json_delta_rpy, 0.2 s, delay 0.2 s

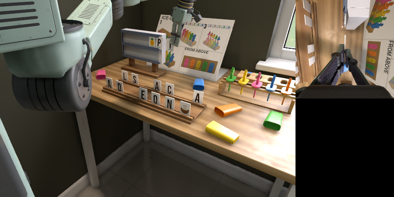R 832 253 194, -5 23 -97, 97 24 1, 2. Camera 123 -398 426, 56 68 -48, 76 -65 -2

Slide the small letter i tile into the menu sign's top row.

{"arm": {"position": {"x": -0.5, "y": 0.5, "z": 0.0}, "grip": 0.00}}
